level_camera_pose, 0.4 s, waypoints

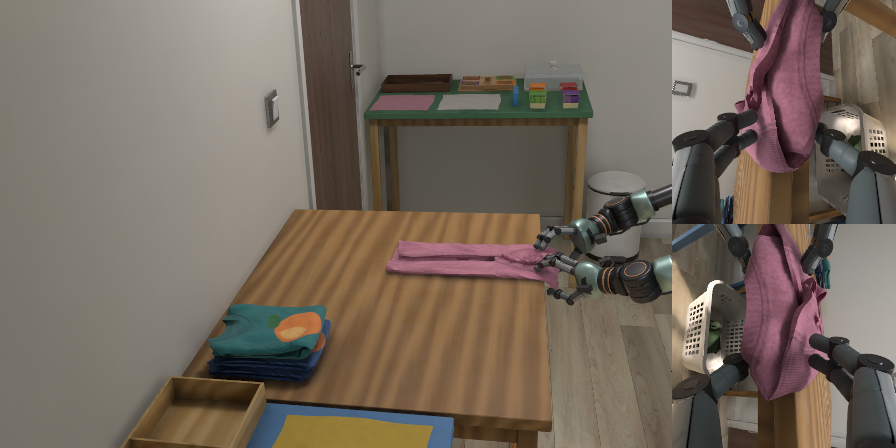R 467 868 1731, -88 29 -37, -34 -94 7, 51, tips 0 -35 146, 12 33 147, -12 33 147. L 442 870 1619, -65 29 70, 34 94 -7, 54, tips 0 36 146, 12 -35 147, -12 -35 147. Base. Camera 861, -3 39 92, 100 7 0
R617717683412529463466406507051t500500500i500500500m500500500 L611717655435529570534594493054t500500500i500500500m500500500 B500500500

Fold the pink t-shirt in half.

R617716683412529463466406507037t500508500i500492500m500492500 L611716654435529570534594493039t500492500i500509500m500509500
